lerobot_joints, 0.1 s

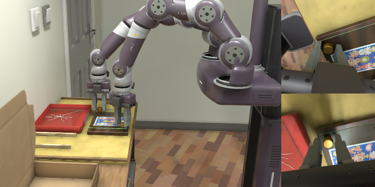R joints -12 60 19 56 0 46 -76, 566 -84 59, -1 0 -100, -100 5 1, 31. L joints -16 38 34 83 0 25 75, 451 80 60, -1 0 -100, 86 -51 -1, 31. Torso joints 751. Base. Camera 347 1361 613, 3 -95 -32, -100 -3 1
{"right_j1.pos": -11.7, "right_j2.pos": 60.1, "right_j3.pos": 18.6, "right_j4.pos": 56.1, "right_j5.pos": 0.3, "right_j6.pos": 45.6, "right_j7.pos": -75.7, "right_grip.pos": 33, "left_j1.pos": -15.7, "left_j2.pos": 38.0, "left_j3.pos": 34.2, "left_j4.pos": 82.8, "left_j5.pos": -0.3, "left_j6.pos": 25.3, "left_j7.pos": 75.4, "left_grip.pos": 33, "t1.pos": 751.4, "forward.pos": 0.0, "left.pos": 0.0, "turn_left.pos": 0.0}

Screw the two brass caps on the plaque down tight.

{"right_j1.pos": -11.8, "right_j2.pos": 60.2, "right_j3.pos": 18.6, "right_j4.pos": 56.0, "right_j5.pos": -0.2, "right_j6.pos": 45.7, "right_j7.pos": -102.2, "right_grip.pos": 33, "left_j1.pos": -15.8, "left_j2.pos": 38.2, "left_j3.pos": 34.1, "left_j4.pos": 82.5, "left_j5.pos": -0.8, "left_j6.pos": 25.9, "left_j7.pos": 103.0, "left_grip.pos": 33, "t1.pos": 751.5, "forward.pos": 0.1, "left.pos": -0.2, "turn_left.pos": 0.0}
